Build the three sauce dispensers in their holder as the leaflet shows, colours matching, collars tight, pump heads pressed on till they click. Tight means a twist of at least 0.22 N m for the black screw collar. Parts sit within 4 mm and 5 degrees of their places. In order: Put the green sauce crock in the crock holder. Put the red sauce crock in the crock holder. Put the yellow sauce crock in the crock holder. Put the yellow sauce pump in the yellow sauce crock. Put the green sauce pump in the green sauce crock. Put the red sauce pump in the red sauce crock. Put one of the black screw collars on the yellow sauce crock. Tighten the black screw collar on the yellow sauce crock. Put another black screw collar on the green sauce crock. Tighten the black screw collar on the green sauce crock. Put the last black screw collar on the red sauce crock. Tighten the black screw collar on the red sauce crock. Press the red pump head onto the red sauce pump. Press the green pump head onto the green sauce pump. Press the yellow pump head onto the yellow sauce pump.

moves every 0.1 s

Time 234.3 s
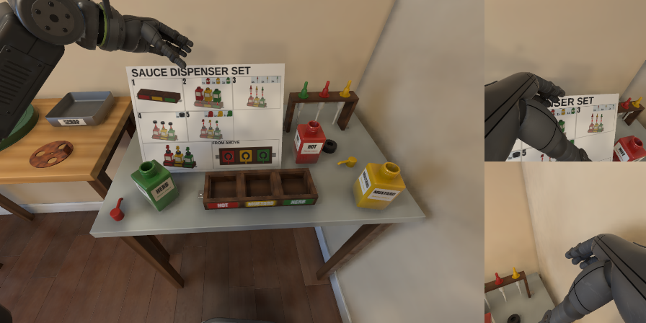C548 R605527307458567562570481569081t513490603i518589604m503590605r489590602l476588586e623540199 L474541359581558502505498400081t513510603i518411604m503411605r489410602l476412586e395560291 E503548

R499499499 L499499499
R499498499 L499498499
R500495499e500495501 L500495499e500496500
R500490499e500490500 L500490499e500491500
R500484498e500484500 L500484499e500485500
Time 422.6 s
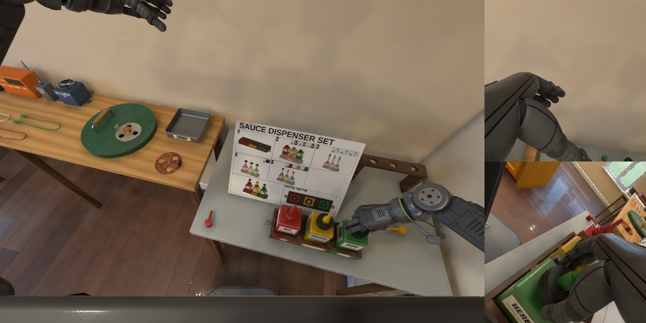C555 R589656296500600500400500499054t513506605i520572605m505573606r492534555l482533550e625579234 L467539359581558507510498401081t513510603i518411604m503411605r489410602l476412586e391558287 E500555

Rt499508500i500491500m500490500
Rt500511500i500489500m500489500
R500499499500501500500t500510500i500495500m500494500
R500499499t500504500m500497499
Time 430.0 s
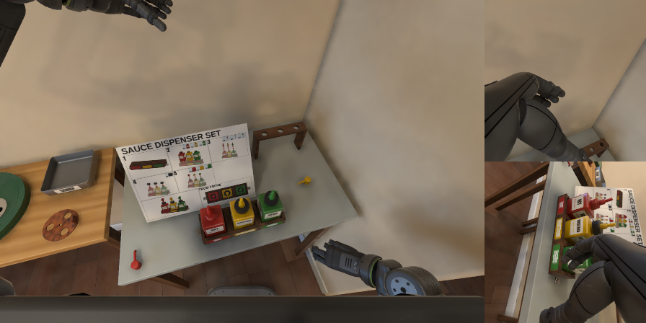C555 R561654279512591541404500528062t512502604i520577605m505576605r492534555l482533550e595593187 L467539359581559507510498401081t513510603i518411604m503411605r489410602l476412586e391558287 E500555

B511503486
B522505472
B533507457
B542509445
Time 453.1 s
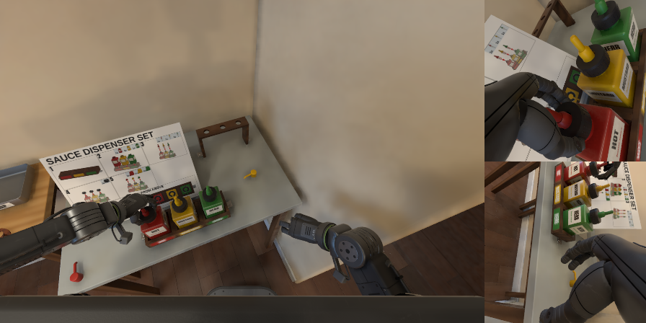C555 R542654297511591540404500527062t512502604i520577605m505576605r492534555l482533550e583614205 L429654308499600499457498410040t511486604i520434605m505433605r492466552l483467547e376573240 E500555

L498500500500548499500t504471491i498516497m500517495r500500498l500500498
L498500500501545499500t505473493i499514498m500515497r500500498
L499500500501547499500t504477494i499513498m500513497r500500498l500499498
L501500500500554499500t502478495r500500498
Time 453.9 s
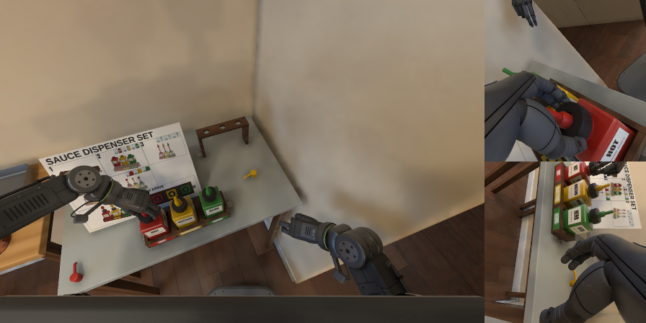C555 R542654296511591540404500527062t512502604i520577605m505576605r492534555l482533550e583614205 L428654309500600500401499512040t514487604i520434605m505433605r492465548l482466543e380578253 E500555

Lt501475494i499514498m500513497
hold
Lt500480496i499511499m500511498r499499499
Lt501482497i499509499m500509498
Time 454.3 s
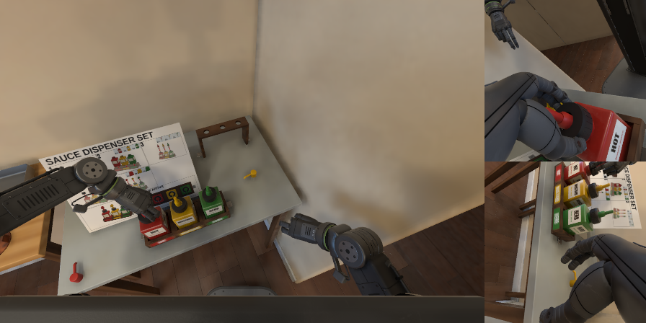C555 R542654296511591540404500527062t512502604i520577605m505576605r492534555l482533550e583614205 L428654308500600499404500529040t513487604i520434605m505434605r492465547l482465543e381580256 E500555

Lt501485497i499508499m500508498
Lt501493499i500503499m500503499r501500500
L501499499501499500500t501500500i500499500m500499500
L501499499501498500500t500501500i500499500
L501499499500495500500t500501500i500498500m500498500
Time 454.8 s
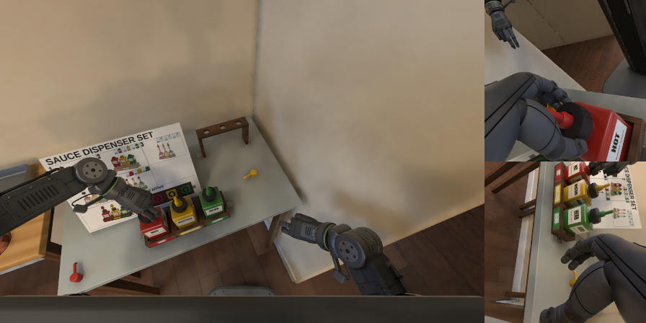C555 R542654296511591540404500527062t512502604i520577605m505576605r492534555l482533550e583614205 L428654309500600500404500528044t513489604i521432605m505432605r492464547l482465543e381579256 E500555

L501500499500480500500t500502500i500498500m500498500
L501500499500460500500t500504500i500496500m500496500r500501501
L500500498500443500500t500505500i500496500m500496500l500501501
L500499498501436501500m500498500r499501505l500502505
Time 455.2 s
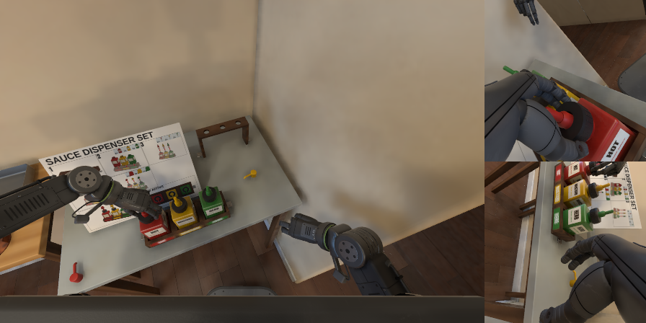C555 R542654296511591540404500527062t512502604i520577605m505576605r492534555l482533550e583614205 L428654309499600499400499493051t513492604i520429605m505429605r492465548l482465543e378575251 E500555

L500498498501439500500t500501500l500501503
L502498498502447499500l500501502
L503498498502453498500i499500500l500500501
L505498498501454498500r500500502e500506481
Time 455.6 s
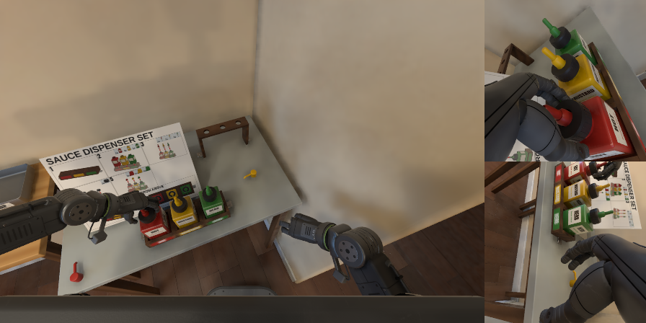C555 R542654297511591540404500527062t512502604i520577605m505576605r492534555l482533550e583614205 L428654309498600499426498433053t513494604i520428605m505428605r491465552l482467546e375568245 E500555

L505498499501452499500l501500501e505523473
L502498500502447500500l501500501e511538466
L499497501503441501500r500500502l500500501
L497497501503442501500l500500501
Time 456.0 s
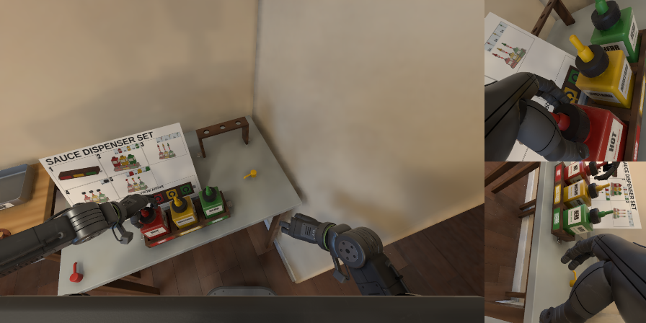C555 R542654297511591540404500527062t512502604i520577605m505576605r492534555l482533550e583614205 L429654308500600498474498403053t513494604i520428605m505428605r492466554l482467548e378578236 E500555

L497498500502458501500l500500501
L498499500501477501500r500501501l500500501
Ll500500501
hold
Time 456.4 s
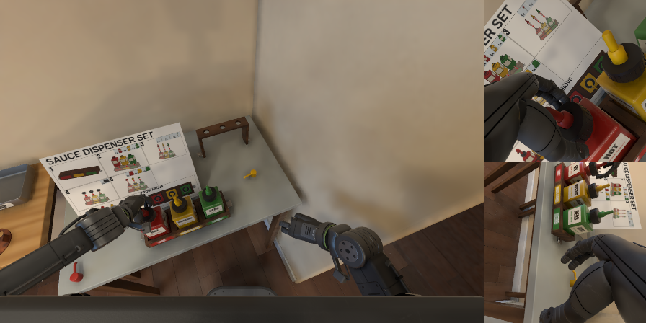C555 R542654297511591540404500527062t512502604i520577605m505576605r492534555l482533550e583614205 L428654309500600500511500401053t513494604i520428605m505428605r492466556l482467549e383589230 E500555

Ll501500501
hold
hold
Lt500496500i500504500m500504500
L501500499500501500500t500495500i500510500m500510500
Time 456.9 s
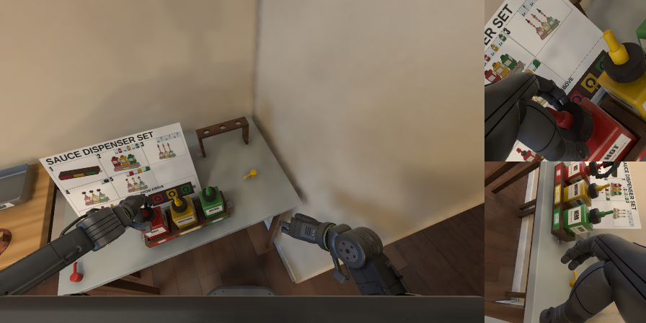C555 R542654297511591540404500527062t512502604i520577605m505576605r492534555l482533550e583614205 L428654309500600500511500401052t513493604i520428605m505429605r492467556l482467550e383589230 E500555

Lt500495500i500507500m500505500
L501500499500505500500t500495500i500505500m500505500
L501500499500523500500t500495500i500502500
L502500499499543500500t501482498i500508499m500509498r500500498l500500499
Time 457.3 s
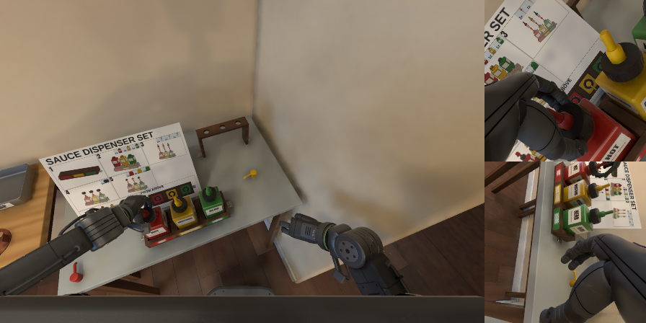C555 R542654297511591540404500527062t512502604i520577605m505576605r492534555l482533550e583614205 L429654309500600500503500400043t513490605i520434605m505434605r492467556l482467550e382587231 E500555

L501500498499555500500t502471493i499515497m500514496l500500498
L500500498499557499500t503468491i499517497m500517495r500500497
L499500499500553499500t504467490i498518496m500518494l501500498
L498499500500548499500r500500498l501500498
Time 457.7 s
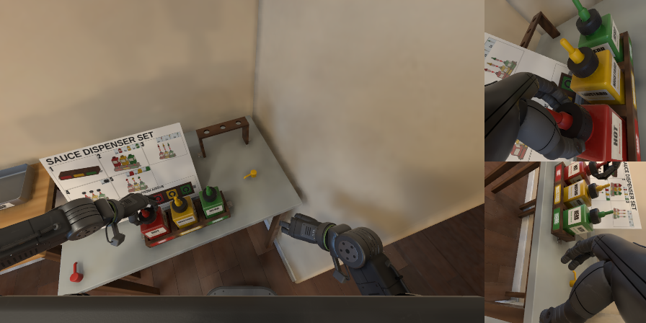C555 R542654297511591540404500527062t512502604i520577605m505576605r492534555l482533550e584614205 L429654308499600498443498418040t511487604i520435605m505435605r492467553l482467548e376571241 E500555

L498499500501545499500t505469491m499517495r500500498
L499500500500548499500t504473493i499515497m499515496r500500498l500500498
L501500500500555499500t502476494i499514498m500514497r500500498l500500498
L502499499500563498500t500478495i499513498m500512497r500500498
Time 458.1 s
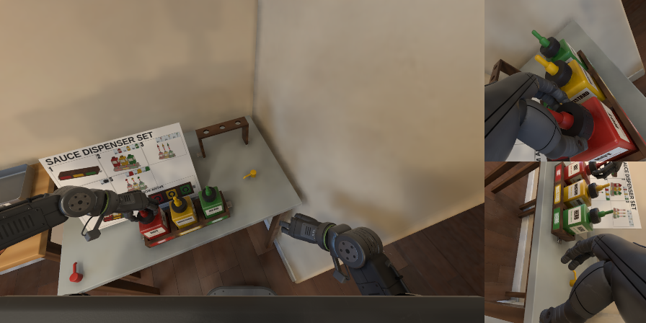C555 R542654297511591540404500527062t512502604i520577605m505576605r492534555l482533550e583614205 L428654309498600499409498459040t514487605i520434605m505435605r492467551l482467545e376571247 E500555

L502500499500567498500t500480495i499512498m500511497r500500498l500500498e517531530
L501499499499559498500t500481496r500499498l500499498
L501499500499538499500i499511498
L501499499499519500500t500478495i499512498
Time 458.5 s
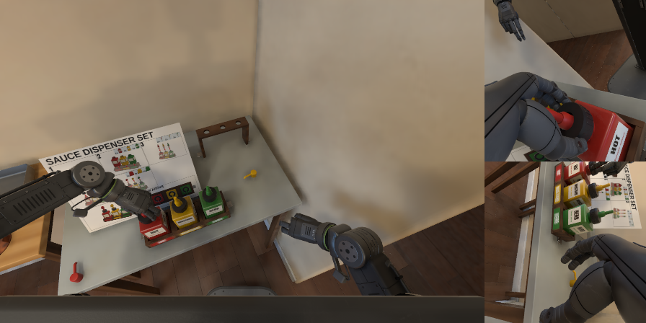C555 R542654296511591540404500527062t512502604i520577605m505576605r492534555l482533550e583614205 L428654308500600500403500524040t514488604i520435605m505435605r492466548l482466543e381580255 E500555

L501499499t500476495i499513498m500512497r500499499l500499500
Li499514498
Lt500475494m501513496
Lt500480496i499511498m500511497
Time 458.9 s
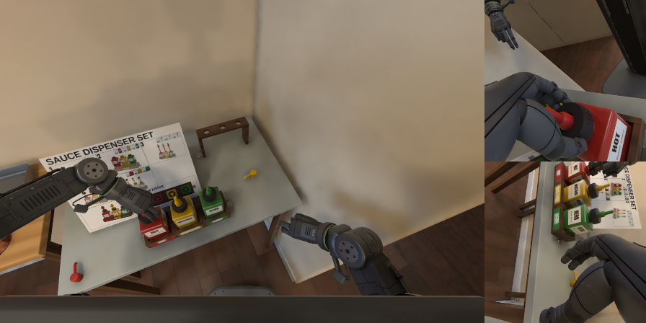C555 R542654297511591540404500527062t512502604i520577605m505576605r492534555l482533550e583614205 L429654309500600500405500530040t513488604i520435605m505435605r492465548l482465543e382581256 E500555

L500499499500499500500t500492499i499504499m500504499
Lt500501500i500499500m499500500
L500499499500498500500i500499500m500499500
L501499499500495500500t501502500i500498500m500498500
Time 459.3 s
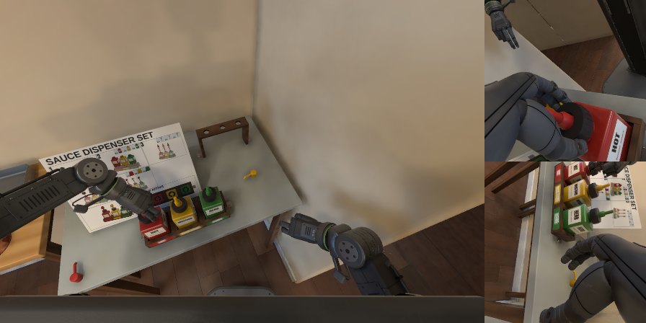C555 R542654297511591540404500527062t512502604i520577605m505576605r492534555l482533550e583614205 L428654309500600499404500529044t513489604i520433605m505433605r492465548l482465543e381581256 E500555

L501499499501478500500t500502500i500498500m500498500
L501499499501458500500t500505500i500495500m500495500r500500501l500501501
L500500498501442500500i500495500r500501503l500501503
L500499498500435501500t500503500i500497500
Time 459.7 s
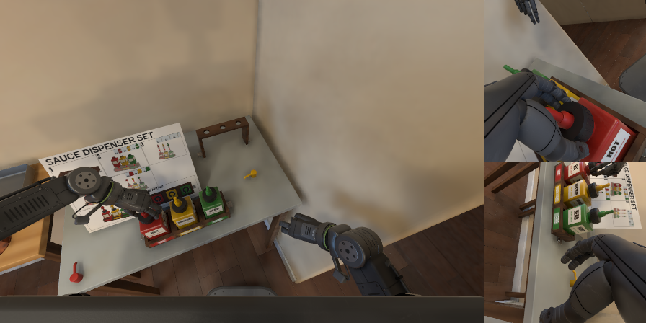C555 R542654296511591540404500527062t512502604i520577605m505576605r492534555l482533550e583614205 L428654309499600500400499491052t513493604i520428605m505429605r492466549l482466544e378576250 E500555

L500499498501439500500t500501500r500501505l501502503
L502498499501446499500r500500504l501501504
L504497499502452498500t500499500
L505498499501452498500m501500500r500500502e500508479
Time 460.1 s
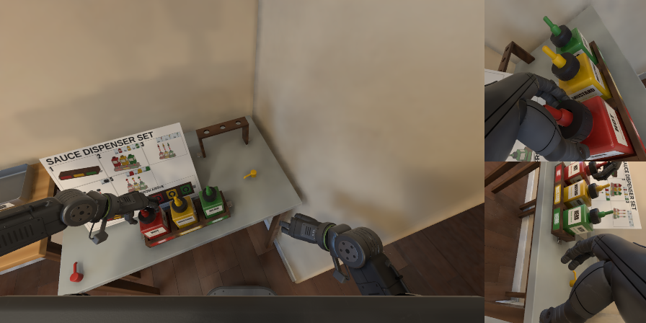C555 R542654297511591540404500527062t512502604i520577605m505576605r492534555l482533550e583614205 L428655309498600498427497432054t513494604i520428605m505428605r492466554l482467549e375569245 E500555

L505498499502449499500l500500501
L502498500502444500500r500500501
L500497501503438501500
L498497501503445501500
